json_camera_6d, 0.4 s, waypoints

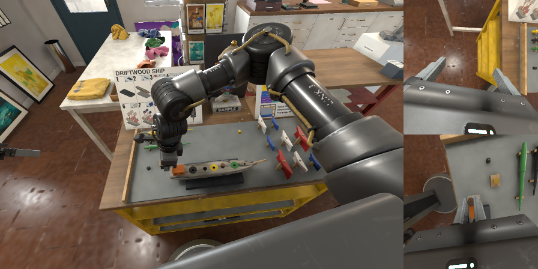R -126 111 569, -21 66 72, -20 -75 63, 14. L -613 59 531, 5 18 98, 100 6 -6, 110. Base. Camera 1448, 0 -65 -76
{"right": {"position": [-0.126, 0.111, 0.569], "rotation": [-0.959, 0.013, -0.284, -0.196, -0.753, 0.628], "gripper": 0.014}, "left": {"position": [-0.613, 0.059, 0.531], "rotation": [0.071, -0.982, 0.173, 0.996, 0.062, -0.058], "gripper": 0.110}, "base": [0.000, 0.000, 0.000]}

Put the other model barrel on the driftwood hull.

{"right": {"position": [-0.014, 0.098, 0.584], "rotation": [-0.918, 0.124, -0.376, -0.345, -0.714, 0.609], "gripper": 0.000}, "left": {"position": [-0.613, 0.058, 0.531], "rotation": [0.072, -0.982, 0.173, 0.996, 0.063, -0.056], "gripper": 0.110}, "base": [0.000, 0.000, -0.001]}
